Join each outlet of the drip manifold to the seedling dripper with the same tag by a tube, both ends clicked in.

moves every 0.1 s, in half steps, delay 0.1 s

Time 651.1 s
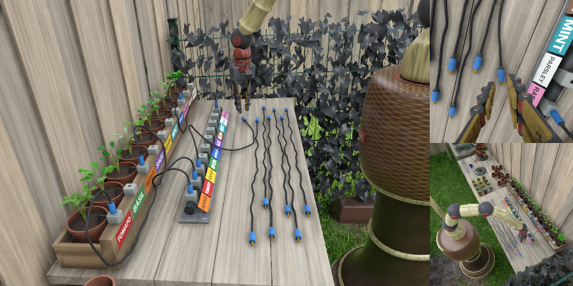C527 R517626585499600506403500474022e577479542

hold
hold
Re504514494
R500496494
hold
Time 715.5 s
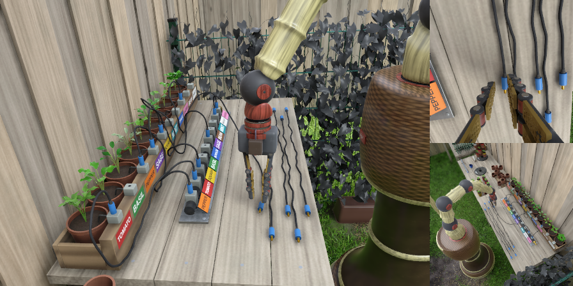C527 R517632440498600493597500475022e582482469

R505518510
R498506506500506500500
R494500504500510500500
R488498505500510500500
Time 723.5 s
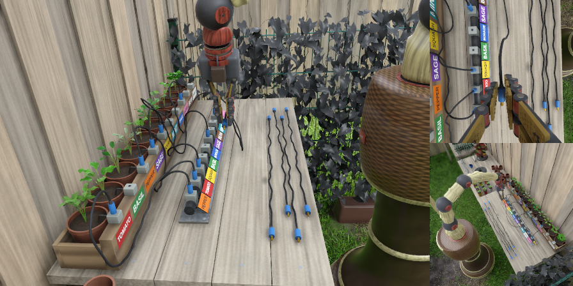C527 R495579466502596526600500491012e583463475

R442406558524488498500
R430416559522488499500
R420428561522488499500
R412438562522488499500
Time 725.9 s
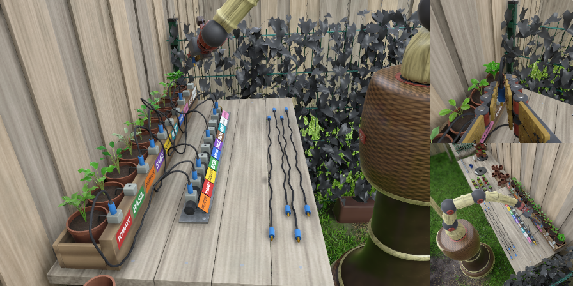C527 R472572594465538586592498539012e575479514

R524530626521490509500
R522532622521488509500
R521540610519488509500
R518550595519488511500
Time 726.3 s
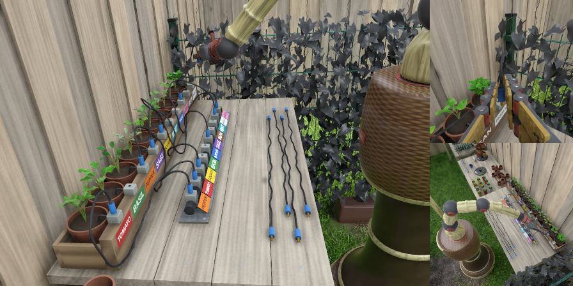C527 R476579620456523587589498546012e576492527

R513564575519488511500
R504572556517488509500
R489568537515490509500
R474554522512494507500
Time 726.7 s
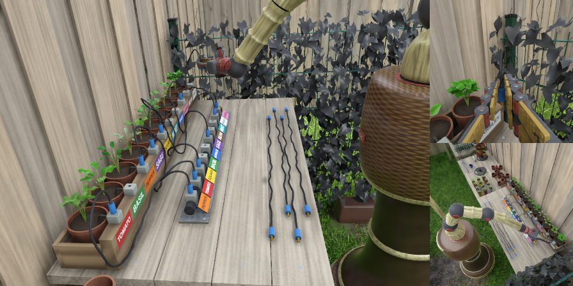C527 R476593633448509585585498552012e575512537

R459536509508496505500
R450518503
R450508499
R458502497
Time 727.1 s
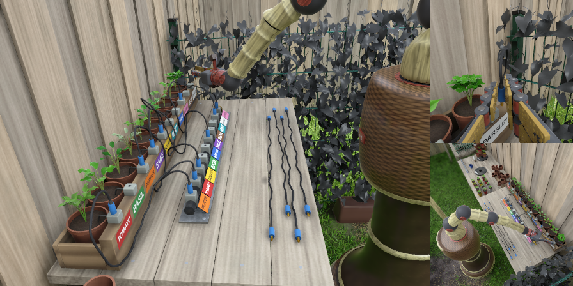C527 R466599635447505585585498553012e569523539

R474498496
R488496497
hold
hold
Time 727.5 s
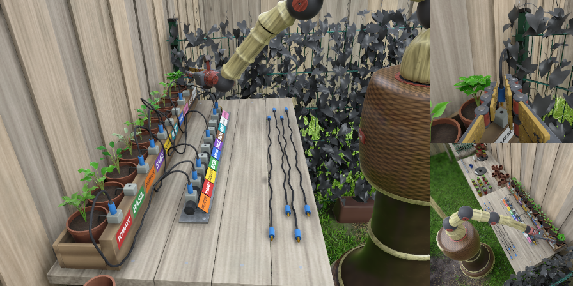C527 R462600635447505585585498553012e567525539

hold
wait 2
R502494494
hold
hold
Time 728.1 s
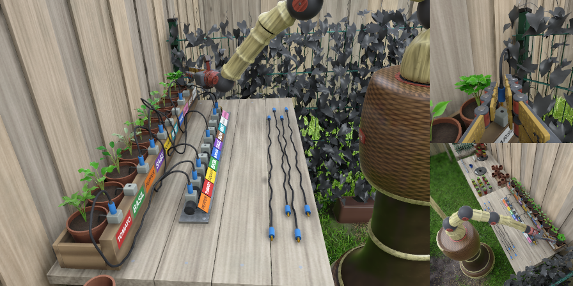C527 R462600635447505584585498553012e567525539

hold
R502502498
R502506498
R502512498
R502512498
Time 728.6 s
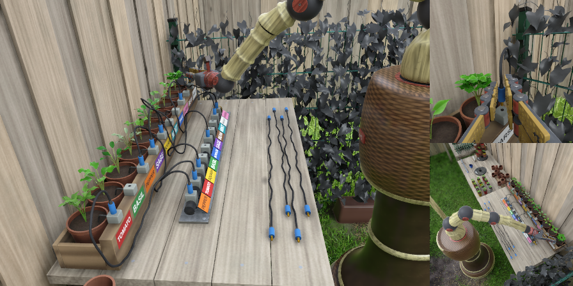C527 R462601635447506584585498553012e567527539

R504516498
R506516498
R506514498498500500500
R506516498
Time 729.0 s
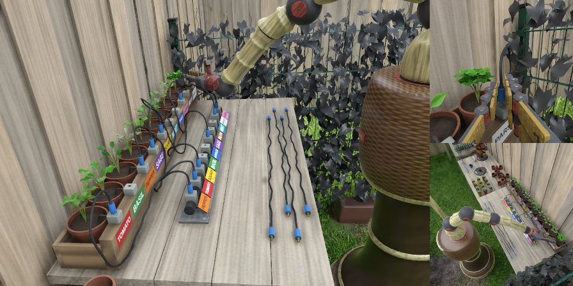C527 R462604635447505584584498553012e566530539

R506514496
hold
hold
R504512498490500493500
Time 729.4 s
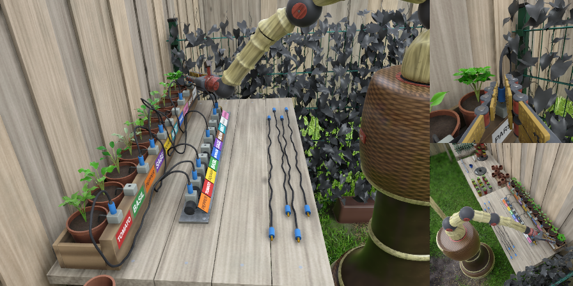C527 R462605635447504584585499553012e566531539

R504512496485500489500
R506514494481500487500
R509520493481500487500
R511532491485498489500
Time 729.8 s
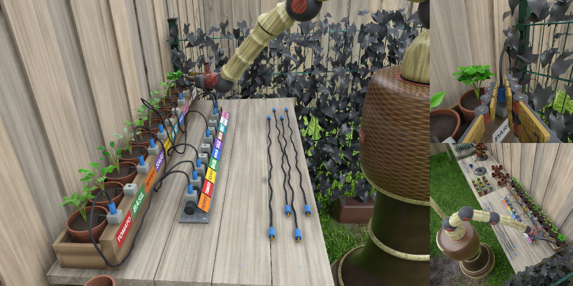C527 R461605635448515584585498553012e566524540

R513544489489498491500
R515554489
R513554491491500491500
R513550491489500491500
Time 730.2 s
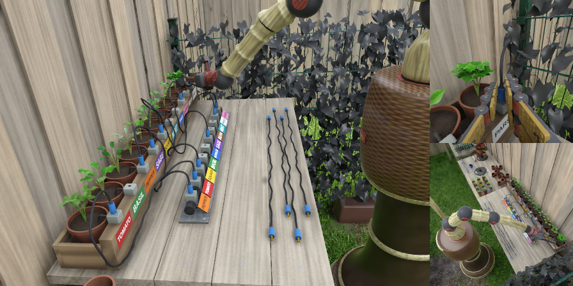C527 R462606635447517583584498554012e566525540

hold
hold
R513546491
R509526493494498496500
R506504494498498500500
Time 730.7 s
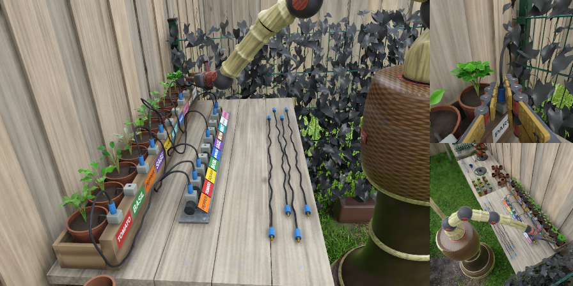C527 R461606635448518583585498553012e566524540

R504494494500500500500
R502488496500500500500
R502490496
R504494494
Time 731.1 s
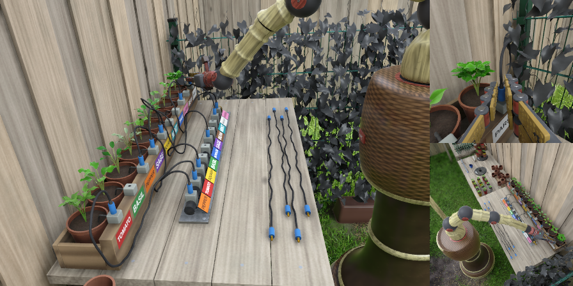C527 R461606635448518583585498553012e566523539

hold
hold
R502494494498500500510
hold
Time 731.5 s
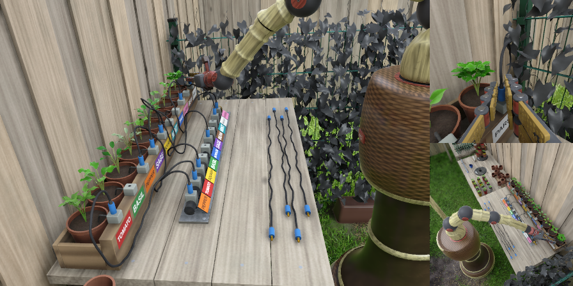C527 R461606635448518583584498553012e566523539

hold
hold
hold
hold
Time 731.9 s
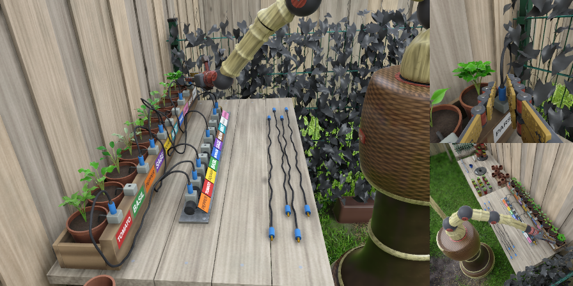C527 R461606634448518583584498554022e566522539

R504496496
R509492491
R518480477
R527466462
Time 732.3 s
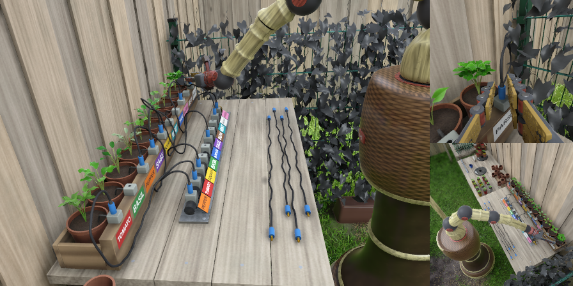C527 R463605633448518583584498554022e567520538

R537456450496508498500
R546452445488520493500
R551456451479536491500
R555470462471552488500
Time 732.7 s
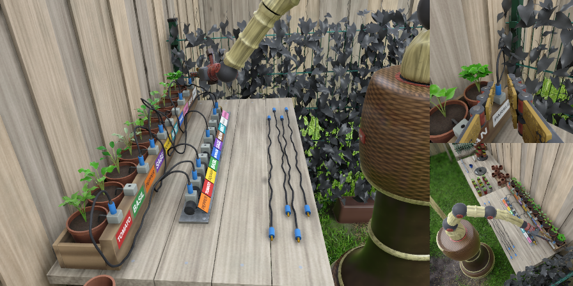C527 R472596622459527587591499542022e569504531

R556482472463564489500
R558492474458568493500
R556492476456568497500
R562492474454572503500
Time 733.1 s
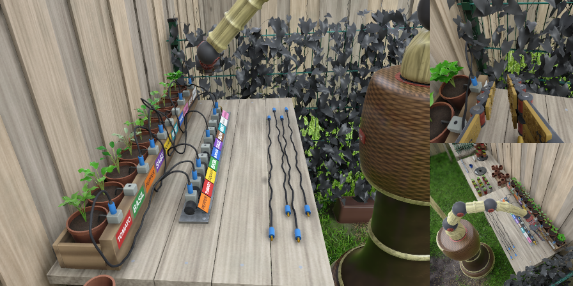C527 R484594618502552585600500498022e561495528

R564490472449578509500
R566492468449582517500
R564492468450584525500
R564494468458584531500
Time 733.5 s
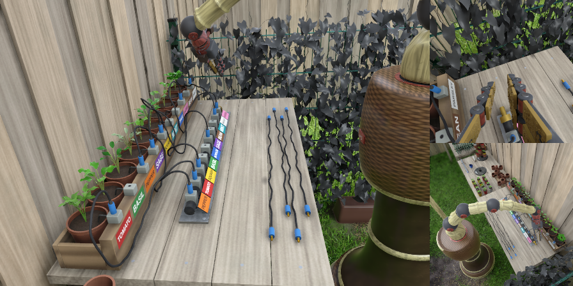C527 R497593612533579551583501444022e560492536

R562496468464586534500
R565506464474588532500
R563518460482592531500
R565532456490594525500
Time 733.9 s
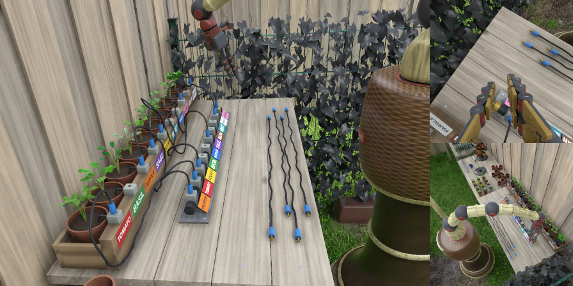C527 R510595605531594513534501406022e569486545

R565538456495596522500
R565542458499596520500
R565542460503596518500
R565542460507596519500
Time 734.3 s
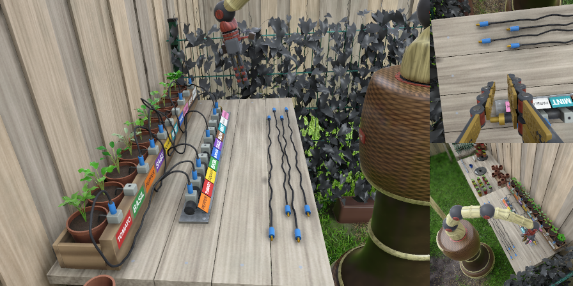C527 R523605597518598494466501406022e580478547

R563542460509596517500
R559542464511596515500
R554542470513596511500
R550542475516594507500
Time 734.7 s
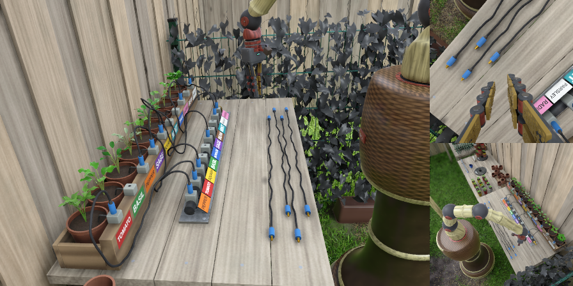C527 R535615589503600495413500451022e590472544

R546542477516590505500
R537538480514574503500
R529532484512558501500
R517522491508536501500
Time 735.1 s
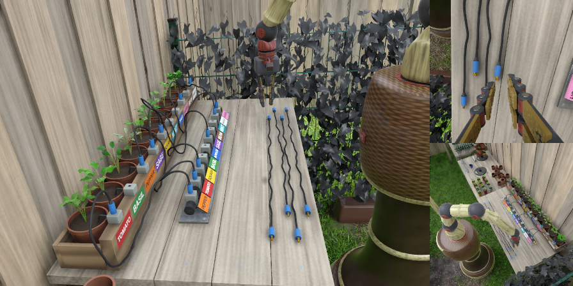C527 R543623586500600505400500503022e592472541

R508514495504518500500
R504506498502508500500
hold
hold
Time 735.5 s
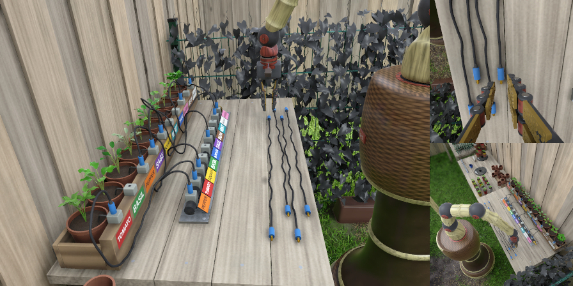C527 R544626585501600507401500513022e592473541

hold
R501502492
R501510486
R500520476
R498528472
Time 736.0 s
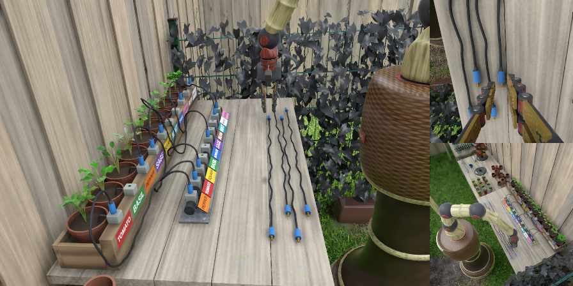C527 R543629583501600507401500512022e591475540

R498530474
R501528482
R503520490
R502514496
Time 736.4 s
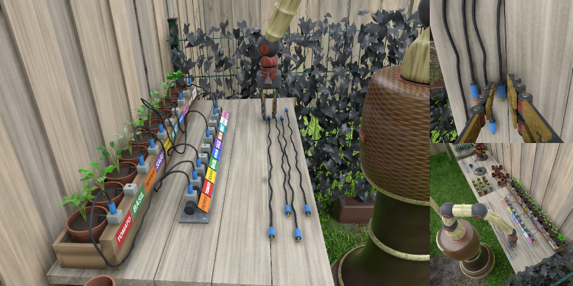C527 R543635579501600507401500512022e588478540

R500508498
R502504496
hold
hold
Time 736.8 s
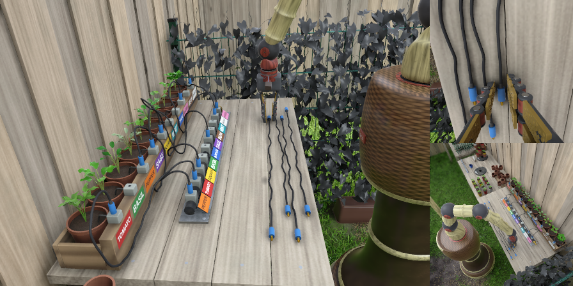C527 R543636579501600507401500512022e587479540

hold
R502500498500500500478
hold
hold
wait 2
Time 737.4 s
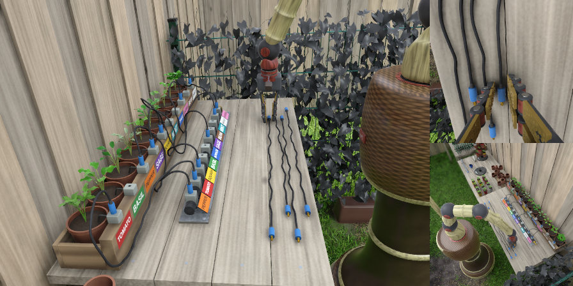C527 R543637579500600507401500512020e587479541

hold
hold
hold
hold
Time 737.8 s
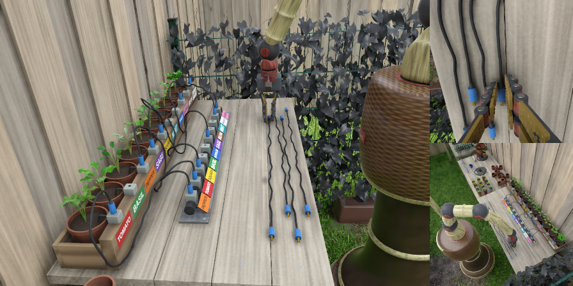C527 R543637579501600507401500512013e587480541

hold
R502492498
R502484498
R496470498494504500500
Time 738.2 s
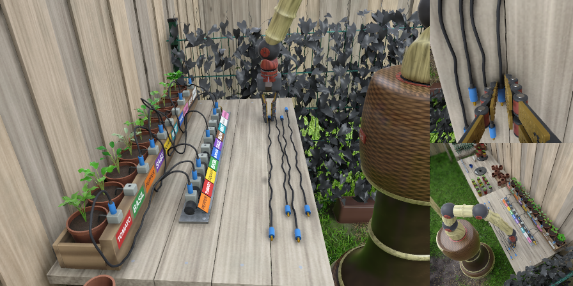C527 R543636579501600507401500512012e588479540

R490462493486510501500
R479458491472518506500
R467462488457526511500
R457466485447534516500
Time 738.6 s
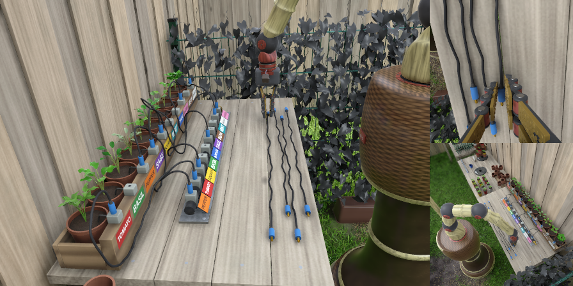C527 R540629578499600493402500522012e589477545

R451470483440538522500
R447472482440540528500
R447472482440542532500
R445472482443542538500
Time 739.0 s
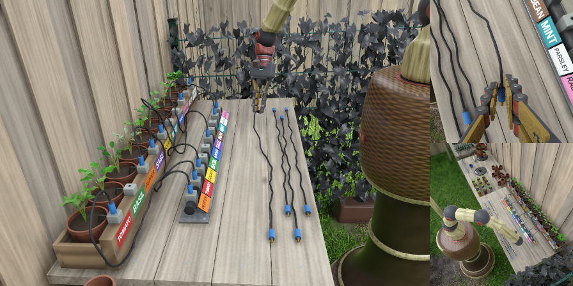C527 R529624574477587457412500547012e592484557

R445472484445542542500
R447472484449544547500
R447472484453544549500
R447472484456542551500
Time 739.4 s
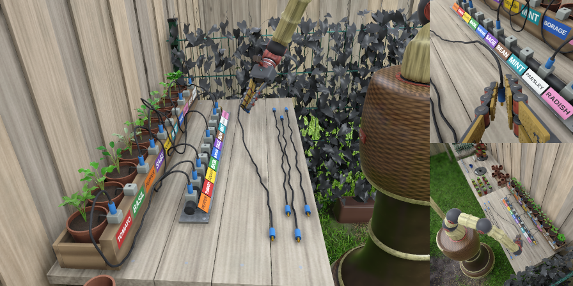C527 R517618571440554441430499571012e596497564

R447472486462540552500
R445480484469536548500
R441486480477530539500
R440494474486520525500
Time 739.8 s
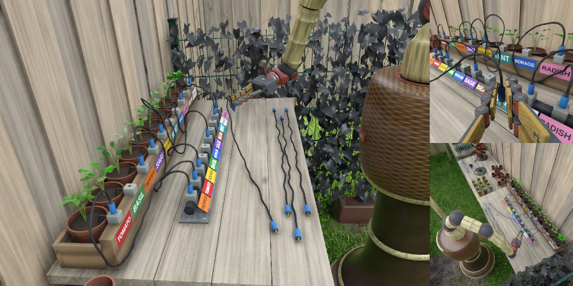C527 R505614568414515451451498587012e593511564

R438498470493510514500
R444502470498504506500
R454502475
R467502480
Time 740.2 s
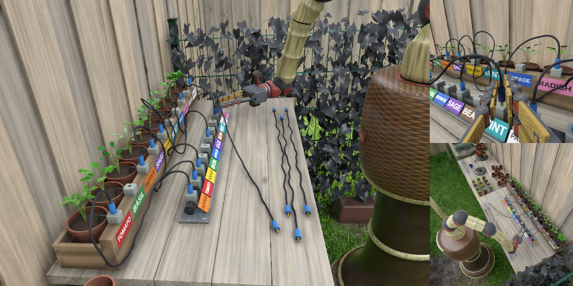C527 R493614563410505457457498590012e586517560

R481498487
R493496491
R498496496
hold
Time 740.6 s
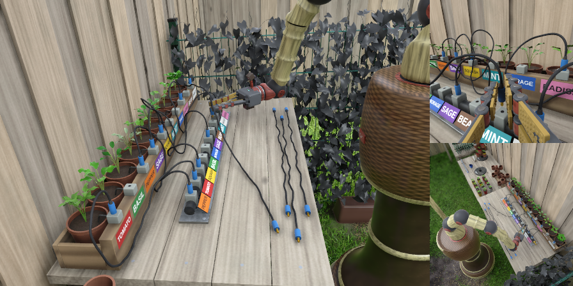C527 R489615561410505457457498590012e584517558

hold
hold
R502496498
hold
R502500498
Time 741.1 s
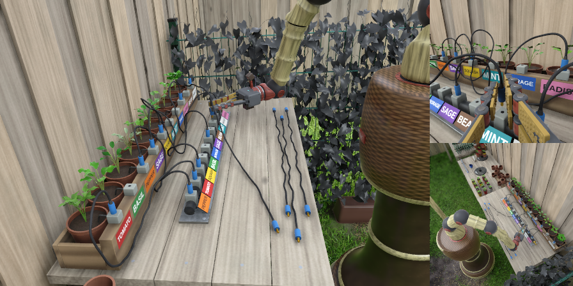C527 R489615561410505457457498590012e584517558

R502506498
R502510498
R502512500500502500500
R502514498
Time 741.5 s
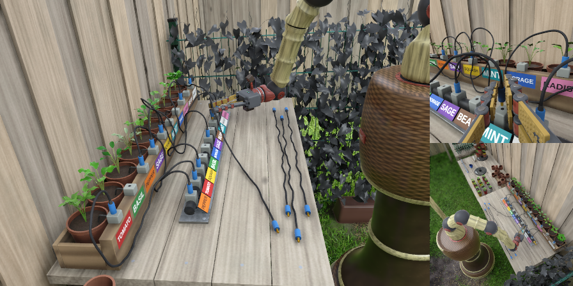C527 R489617561410505457457498590012e583519559

R504516496500500498500
R504514496
R504510496
R504508496
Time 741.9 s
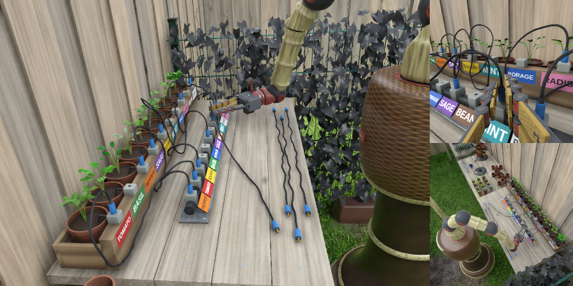C527 R489620561410505457457498590012e583522559

R504506496e504506494
Re504506494
Re504504494
Re504504494
Re504504494
Re505506492
R504514494500500496500
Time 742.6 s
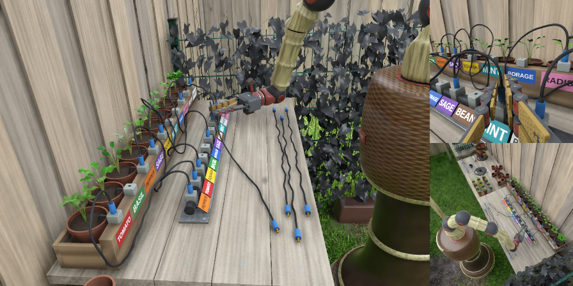C527 R489620561410505457457498590012e583522559

R507522492500500494500
R507528492
R507534490
R507530490501500492500
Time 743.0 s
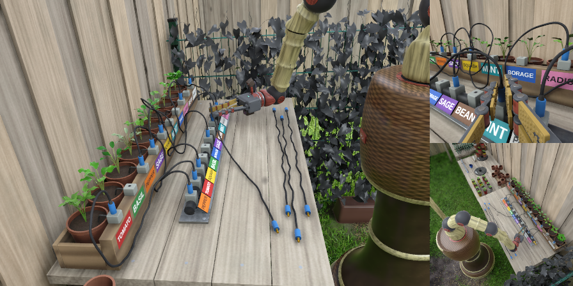C527 R489621561410504457457498590012e583525559

hold
hold
R507528490
R507516492500500494500
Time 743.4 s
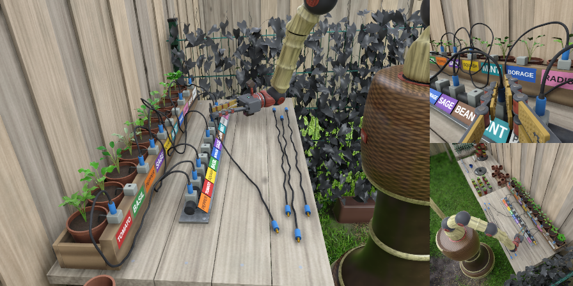C527 R489622561410504457457498590012e583525559

R504502496500502498500
R502496498500500500500
R502492498
hold
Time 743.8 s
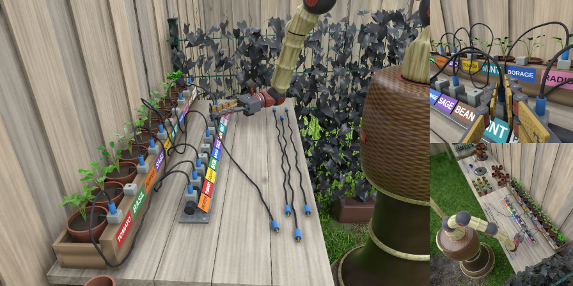C527 R489622561410504457457498590012e583524559

R502494498
R502496498
hold
hold
R502496498500500500510
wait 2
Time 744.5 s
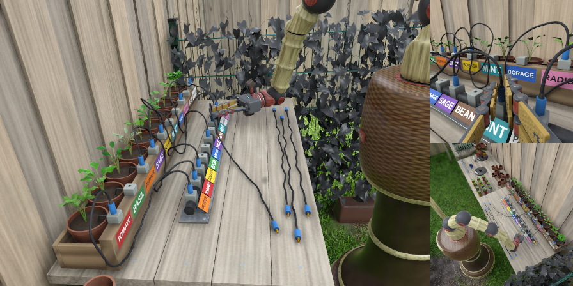C527 R489622561410504457457498590012e583524559

hold
hold
hold
R506494498
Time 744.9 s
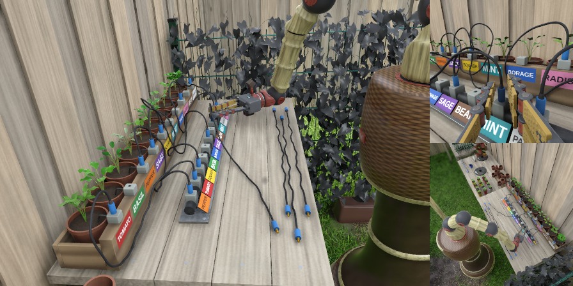C527 R489621561410504457457498590022e583524559

R512492501
R524484508
R539472515
R551458513502492496500
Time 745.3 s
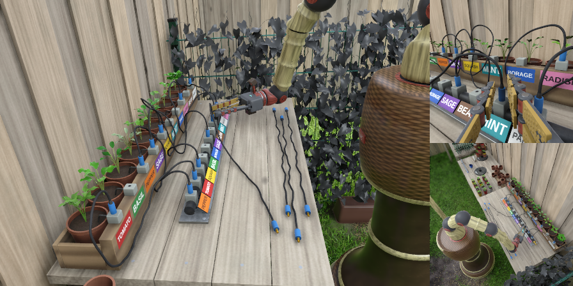C527 R493619563410504457457498590022e586521561

R554452502505480490500
R548454479511464483500
R537464452520446473500
R527472432528430470500
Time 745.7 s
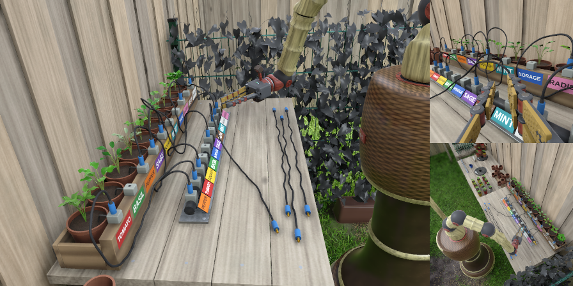C527 R503610559423518439437498578022e590507562

R520480419536420468500
R518484413542416471500
R518482413548416477500
R520482413549414485500
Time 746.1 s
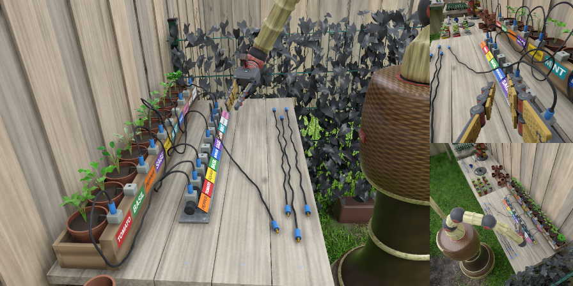C527 R507608542473551418405498531022e580495553

R520480415551414493500
R518482415552416500500
R516480417552416508500
R516482415547414515500
